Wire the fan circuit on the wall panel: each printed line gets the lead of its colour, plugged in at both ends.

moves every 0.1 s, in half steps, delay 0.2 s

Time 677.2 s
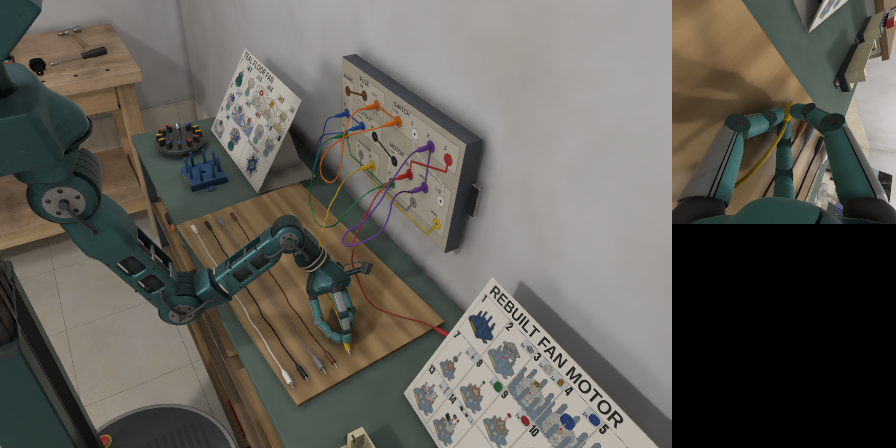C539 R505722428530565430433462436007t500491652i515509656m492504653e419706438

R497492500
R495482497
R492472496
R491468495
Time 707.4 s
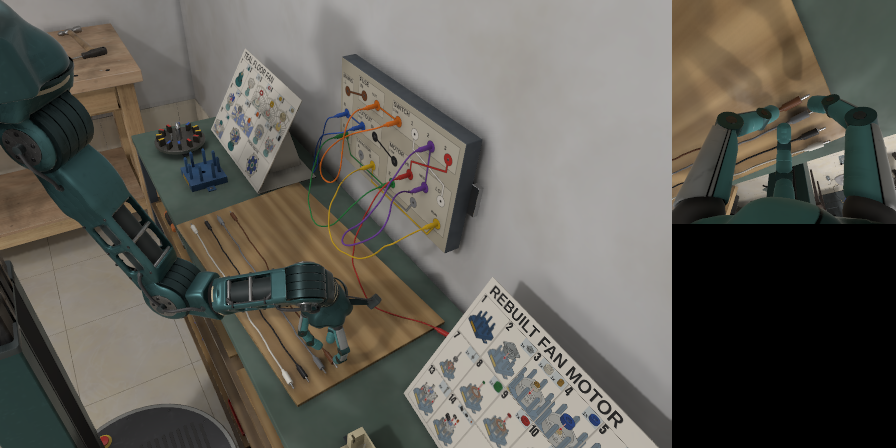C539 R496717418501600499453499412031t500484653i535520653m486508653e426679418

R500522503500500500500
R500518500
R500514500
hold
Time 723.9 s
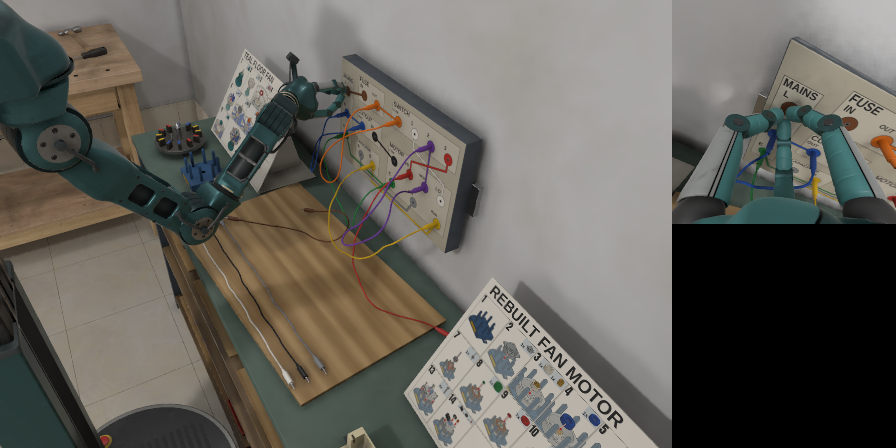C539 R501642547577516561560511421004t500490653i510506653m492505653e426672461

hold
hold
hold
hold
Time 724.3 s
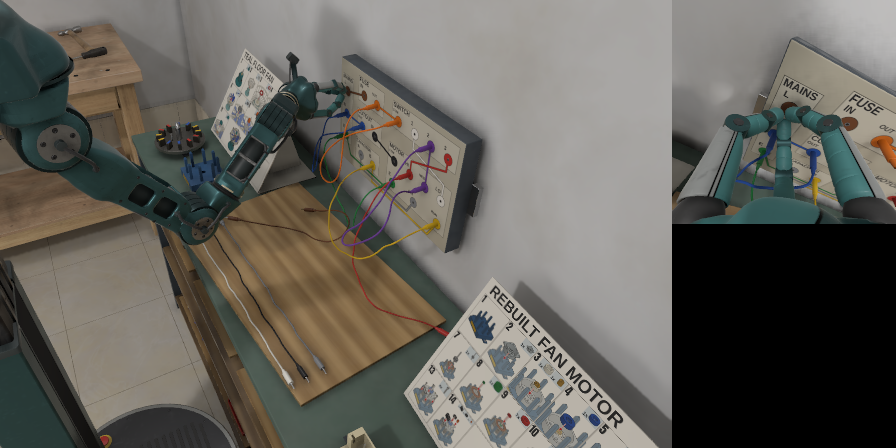C539 R501642547577516561560511421003t500491653i509505653m492505653e426672461

hold
hold
R493500495t500498500i501501500m498501500
R484500490t500493500i505503500m494503500
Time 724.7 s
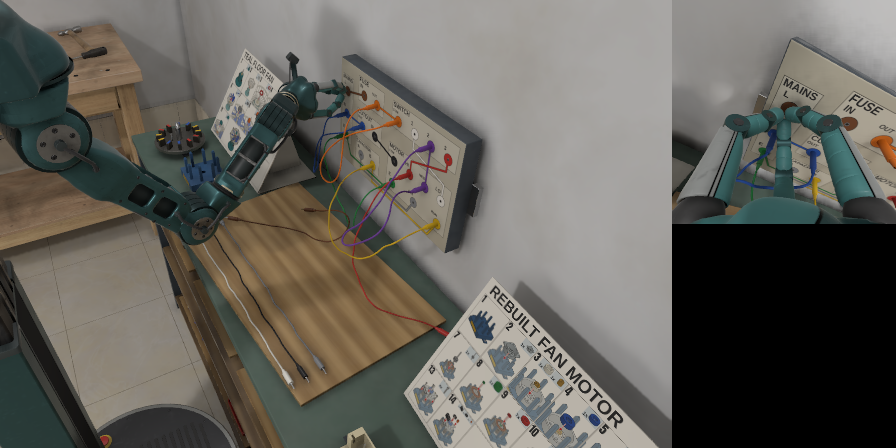C539 R501642547577516561560511421003t500491653i509505653m492505653e426672461

R471500483
R460498476
R445500467i502501500
R433500462
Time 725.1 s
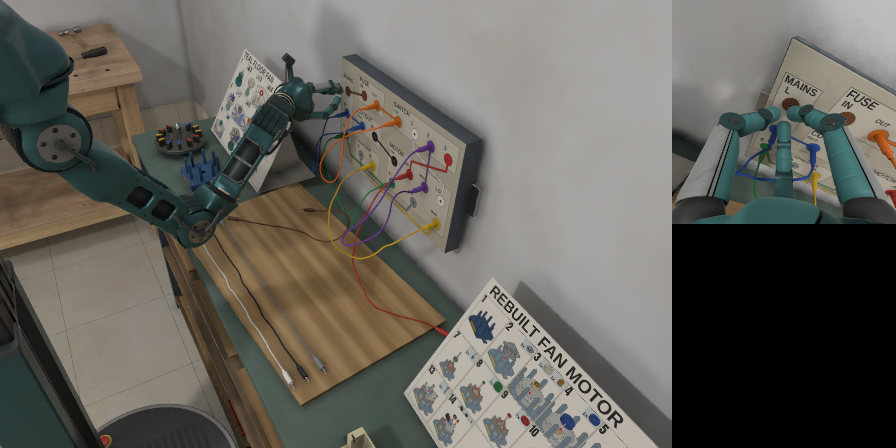C539 R498642545577516561560511421012t500485653i512507653m488507652e424673460

R425500458
R421500453
R420500452
R421500453499500498500
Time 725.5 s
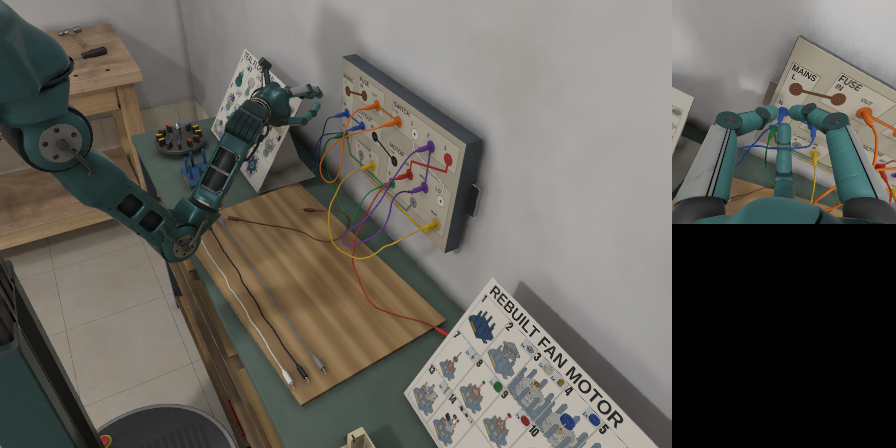C539 R484642538577516561560511421016t500484653i514508653m486508653e415679454

R440504467493502485500
R461508477486504473500
R473512486484504467500
R476514489482502465500
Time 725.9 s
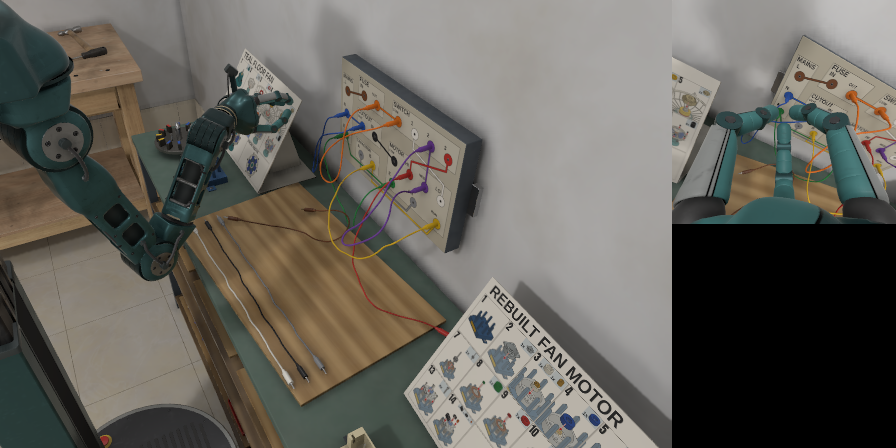C539 R468642529578514561560507421016t500484653i514508653m486508653e405684446

R478518489482502465500
R480518488481502467500
R481518489481500467500
R484518490481500467500
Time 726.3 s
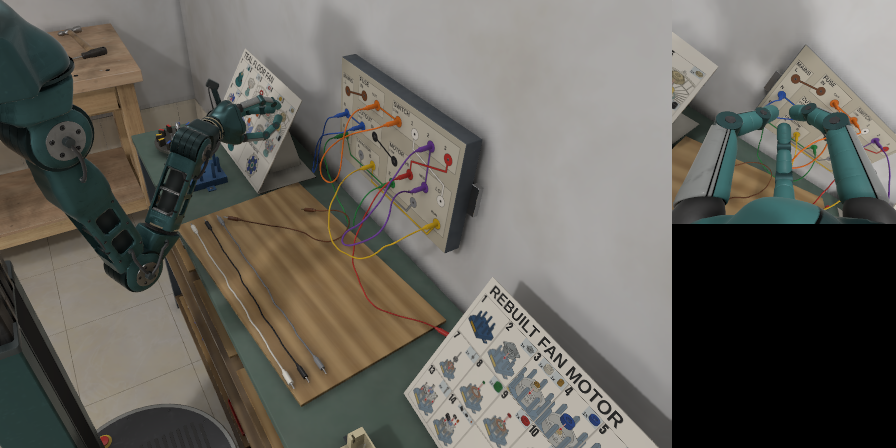C539 R463645526582502558557482420016t500484653i514508653m486508653e398686441

R487520493481500467500
R487520493479500468500
R488520492479498468500
R489520493479496468500
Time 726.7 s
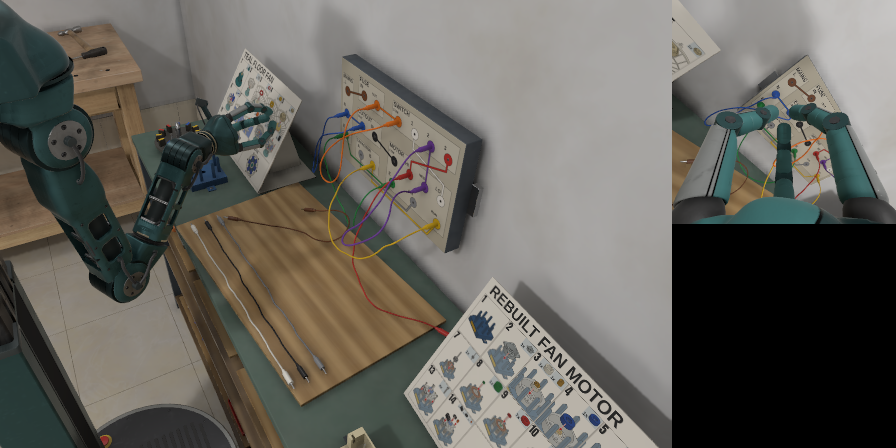C539 R459648524581491558550457424016t500484653i514508653m486508653e393688435

R492522493479496468500
R491520495479496468500
R491520495478496469500
R492518493478496469500
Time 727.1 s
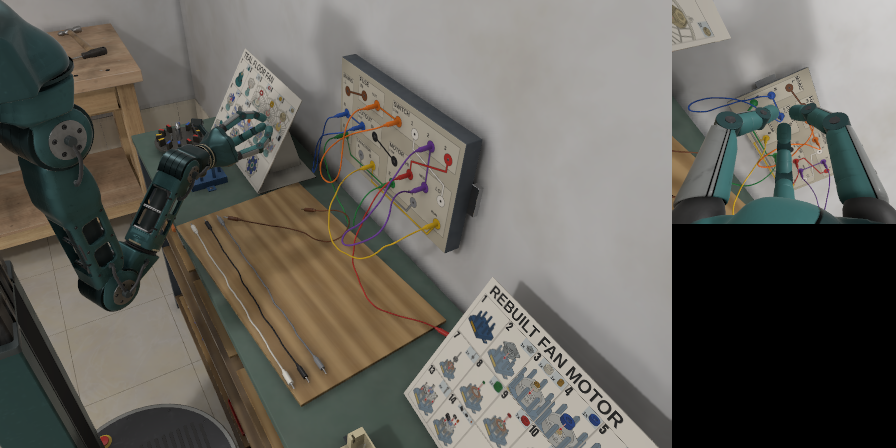C539 R457652523576482562538435434016t500484653i514508653m486508653e390688429

R493520495478496469500
R493518495478494469500
R493520495476492470500
R495518494476492470500
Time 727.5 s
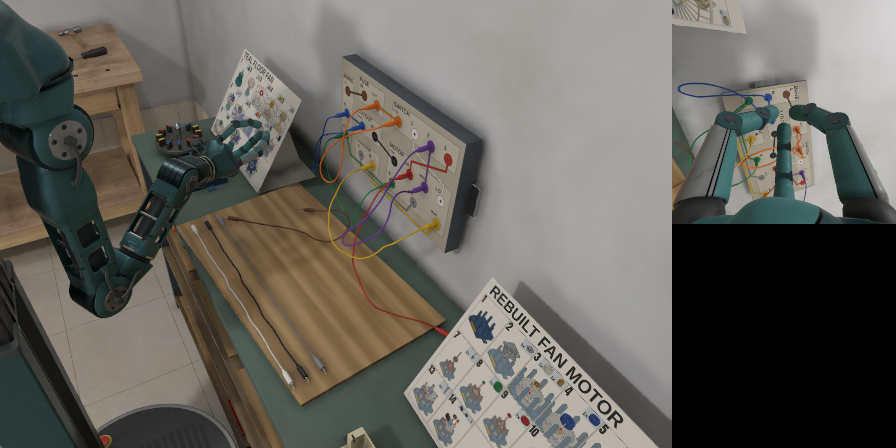C539 R455656522570476568524418447016t500484653i514508653m486508653e387688426

R496518495476492470500
R496518495476492470500
R496518495476492470500
R495516497476492473500
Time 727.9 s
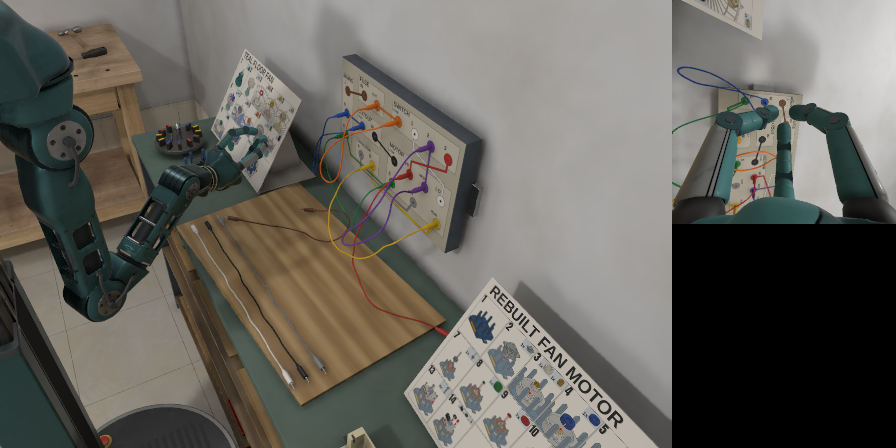C539 R453660521560475576507407464016t500484653i514508653m486508653e385688423

R496516498476490473500
R497516497476490473500
R497518497475490472500
R497518497473488473500
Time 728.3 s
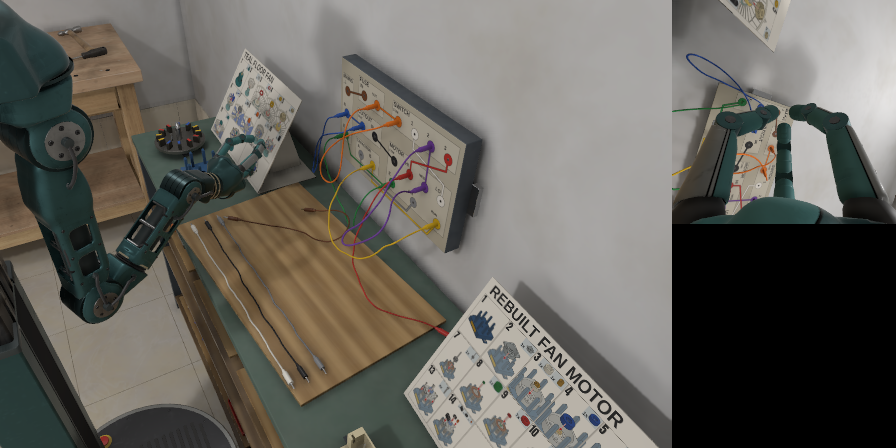C539 R452664521550479584490402482016t500484653i514508653m486508653e384688423

R497516497474488475500
R497514497474488475500
R497516497474488475500
R499516498474486475500
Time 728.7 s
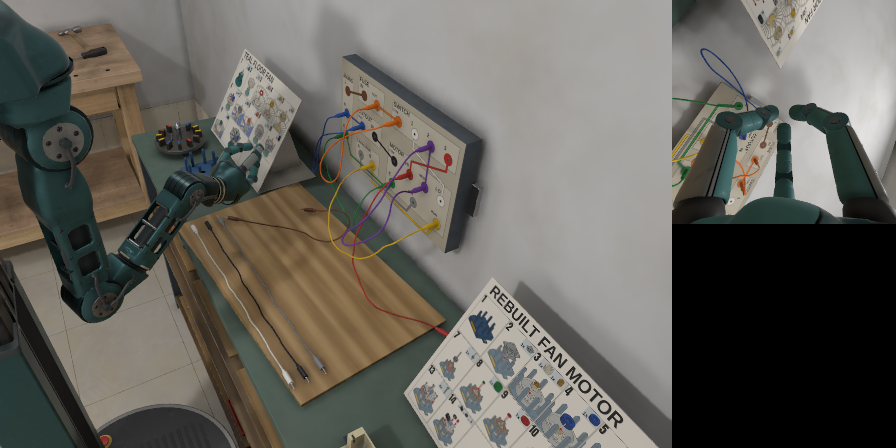C539 R451668521539487591472404499016t500484653i514508653m486508653e385688423

R499516498473486476500
R499516498473486476500
R499516498474486477500
R497516500474486477500
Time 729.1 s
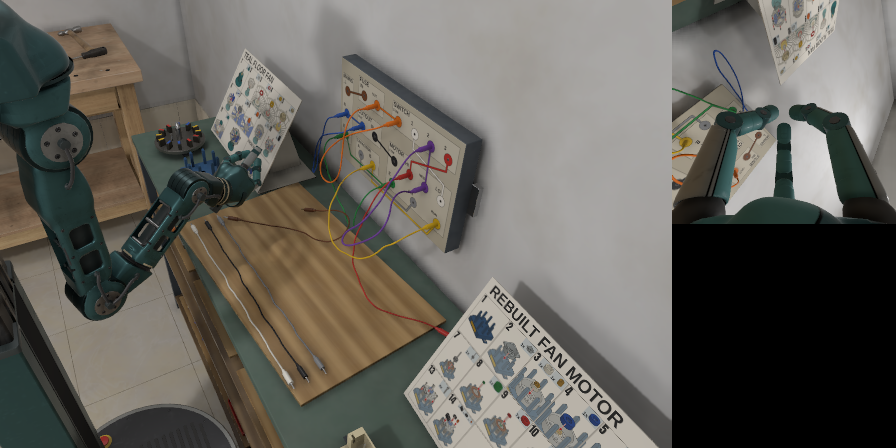C539 R450672520529500596454412514016t500484653i514508653m486508653e386688425

R497516500472486479500
R497516500472486479500
R500516500471484477500
R500516500472484479500
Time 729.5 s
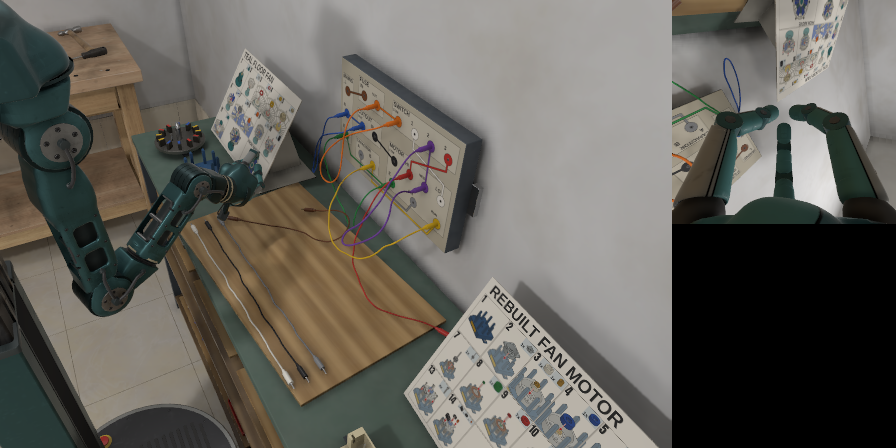C539 R449676520520515597439425524016t500484653i514508653m486508653e388688428

R500514500471484480500
R498516501471484480500
R500516503471484480500
R501518502472482481500
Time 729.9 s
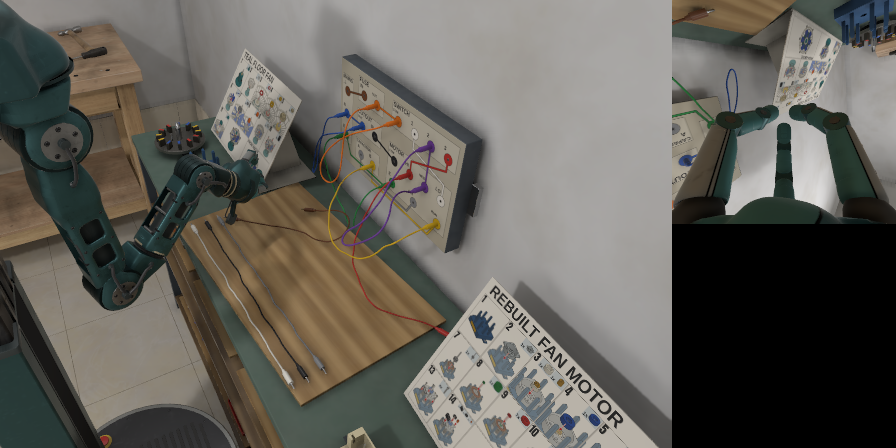C539 R449680520512533593426441531016t500484653i514508653m486508653e392688432

R501516502471482483500
R500516500471484483500
R500516503471482483500
R500518503471482483500
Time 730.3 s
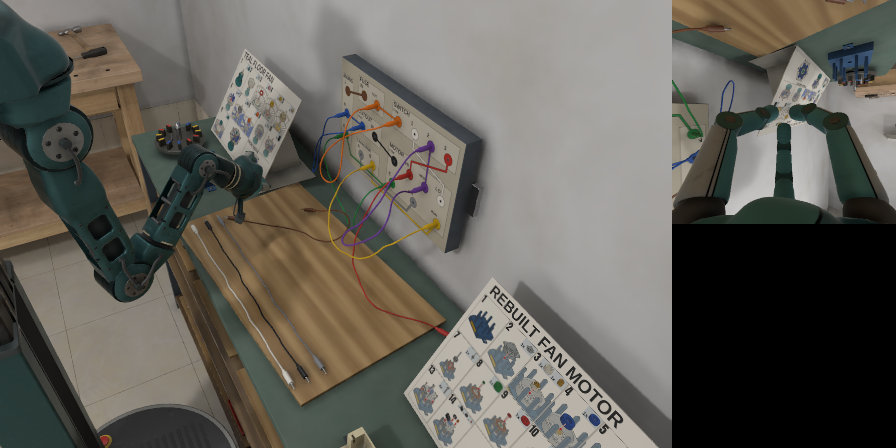C539 R449684520506552585415458532016t500484653i514508653m486508653e396687437

R500518503471482483500
R500518503471482483500
R501518504469482484500
R501520504469482484500
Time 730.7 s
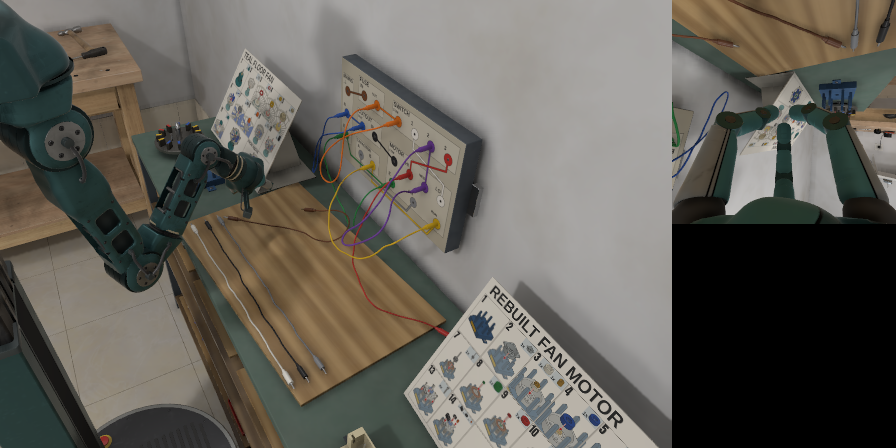C539 R449688520503568573407476527016t500484653i514508653m486508653e399686442

R504520505469482484500
R502520506470482485500
R502520506469482487500
R502522506469480487500
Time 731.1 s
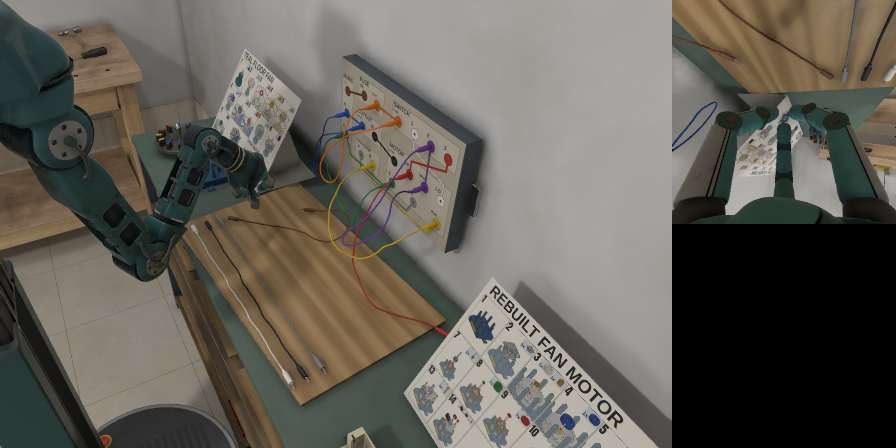C539 R449693520503583556402492518016t500484653i514508653m486508653e402684448

R505522506469480487500
R505522506470482488500
R506524508470482488500
R508526509468480490500
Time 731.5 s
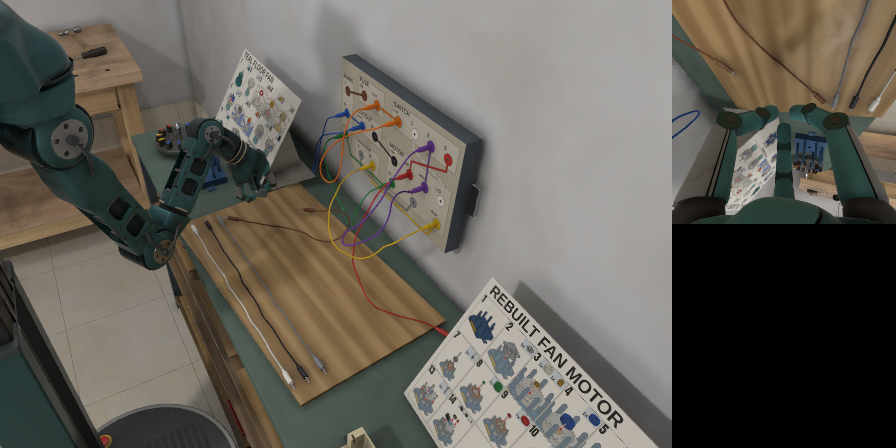C539 R450697521505593536400504504016t500484653i514508653m486508653e403682454

R508526509468480490500
R508526509470482488500
R506516508481490492500
R503506503
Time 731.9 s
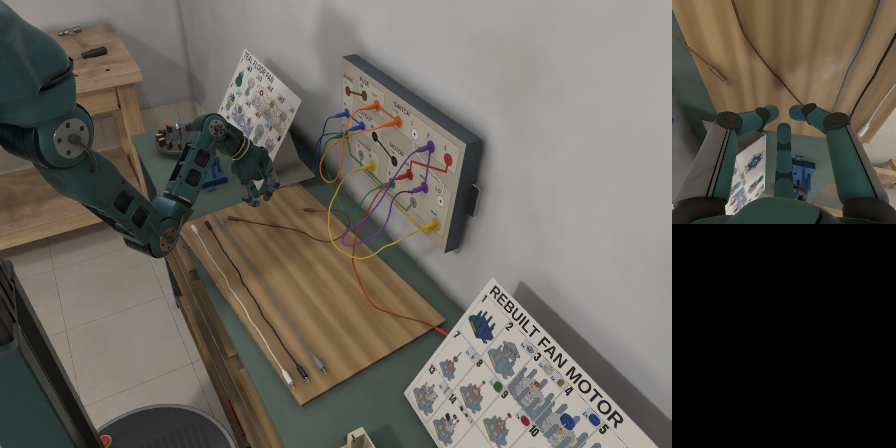C539 R452703522508599514401510489016t500484653i514508653m486508653e404680460

hold
hold
R527528517
R553556537
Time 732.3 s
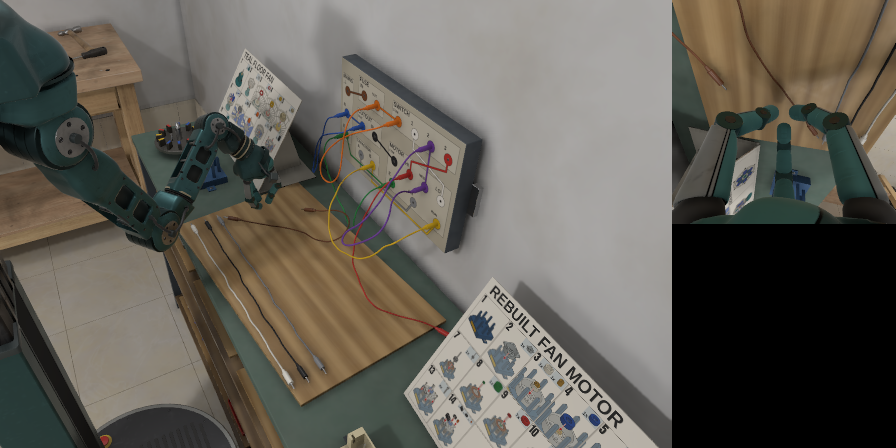C539 R453705523511599506402512483016t500484653i514508653m486508653e404679462

R568552546
R565530545
R553510537
R539502525
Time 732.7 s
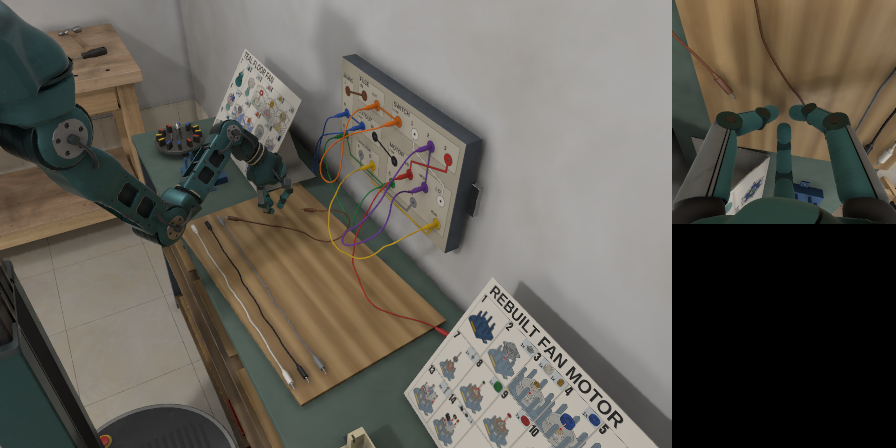C539 R461713528511599505402511483016t500484653i514508653m486508653e409676466

R519498513
hold
hold
R500500500t500504500i501501500m503498500
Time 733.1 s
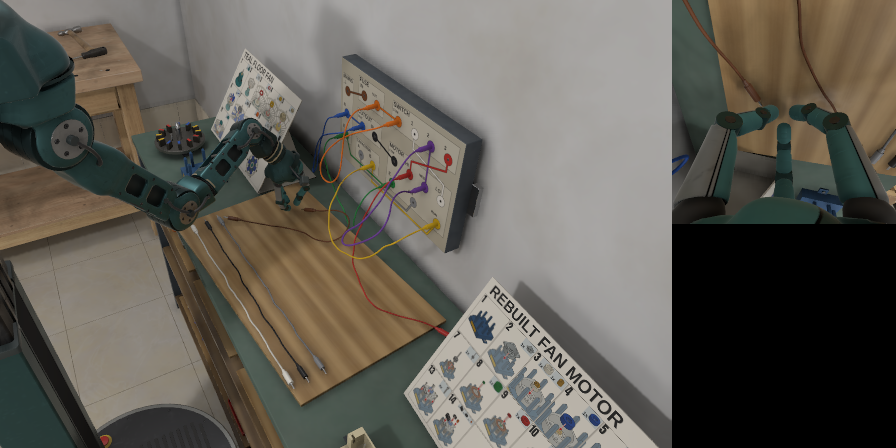C539 R470715534510599506402511483016t500484653i514508653m486508653e414671471

hold
hold
hold
hold
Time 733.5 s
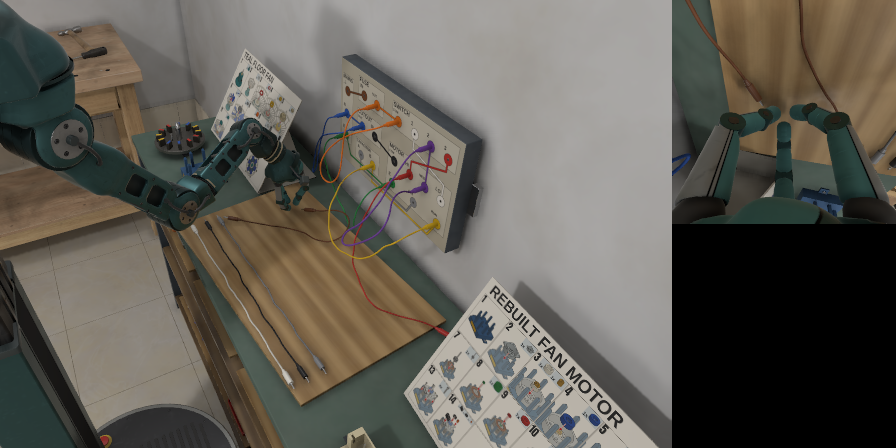C539 R470714534511599506402512483013t500487653i515509653m488507653e414671471

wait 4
R516500507
R533502515500502500500
R549506522500504500500
R555512527500504500500
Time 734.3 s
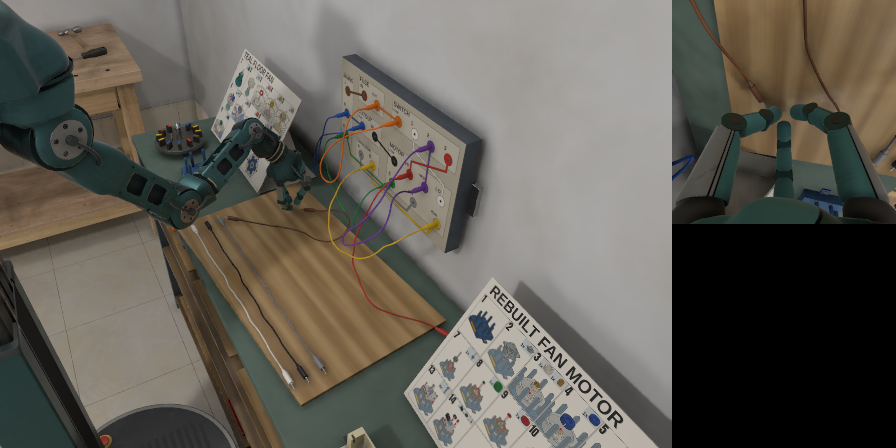C539 R472715535511599506402512483012t500488653i515509653m489506653e415671472

R546518522500504500500
R530524515
R513524507502502499500
R504520502
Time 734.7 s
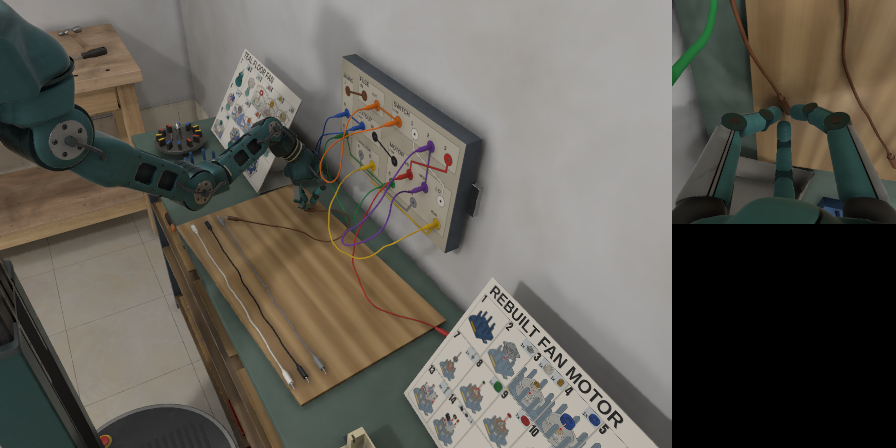C539 R482718539510599505402511486012t500488653i515509653m489506653e422663478

R500516500
R500514500
hold
hold
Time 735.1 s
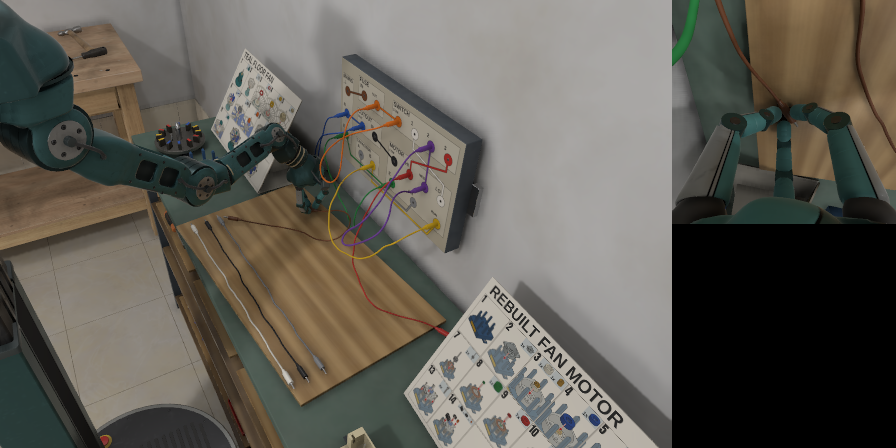C539 R483722540511599506402512487012t500488653i515509653m489506653e423661479

Ri500500499
hold
hold
hold
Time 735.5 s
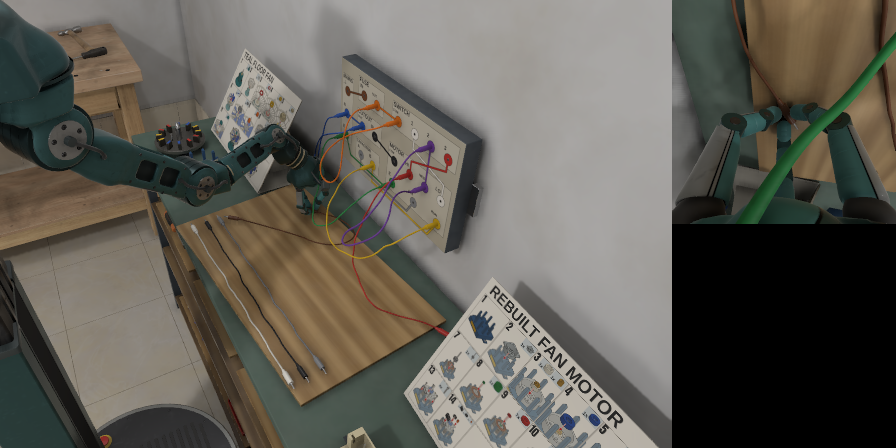C539 R483722540511599506402512487012t500488653i515509653m489506653e423661479

hold
hold
hold
R489500496501508502500
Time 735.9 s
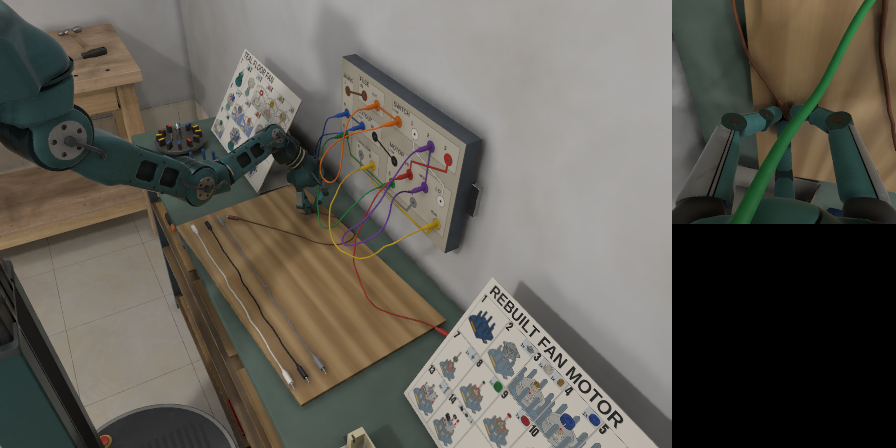C539 R483722540511599506402512487012t500488653i515509652m489506653e423661479

R478500492503516503500
R466500486501524504500
R459500487501530504500
R454500491501532504500
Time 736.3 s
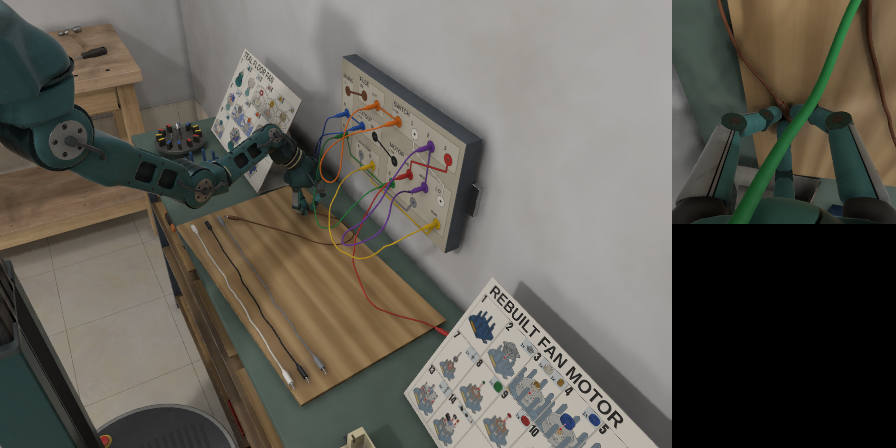C539 R480722539510599506401511495012t500487653i515509652m489506653e422662479

R454500494501534504500t500501500
R453502497499534506500
R454502501499534506500
R455500505499534506500t500501499
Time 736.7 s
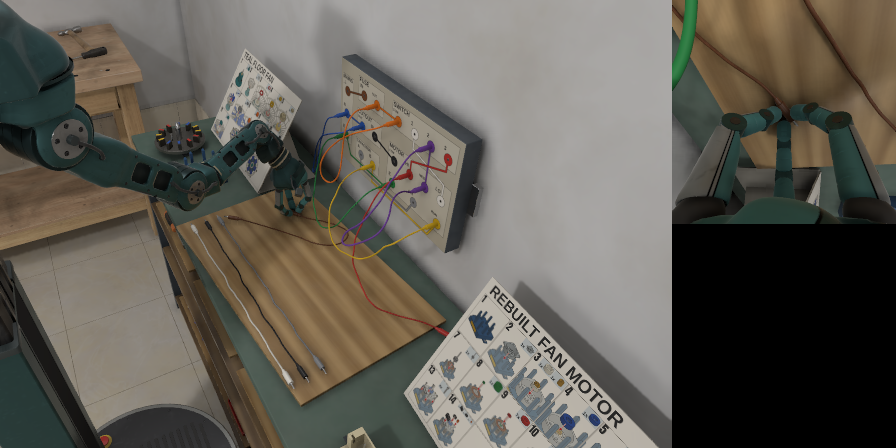C539 R471722537509599505402508519012t500488653i515509652m489506653e417664479

R456500510501534504500
R457500514500532503500t500501498i500500501
R460500517498530504500
R467500516499526506500
